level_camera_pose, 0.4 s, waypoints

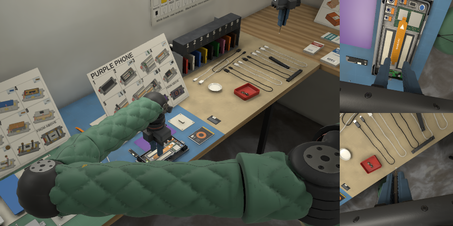R 473 691 1442, 0 100 0, 93 0 36, 9. L -49 934 927, 2 100 2, 70 0 -72, 24. Base. Camera 994, 0 64 77, 100 0 0
R618673611500600500593500536009 L488733482502600502570500428024 B500500500

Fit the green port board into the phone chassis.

R618672610500600500593500536000 L492735487500600500570500428024
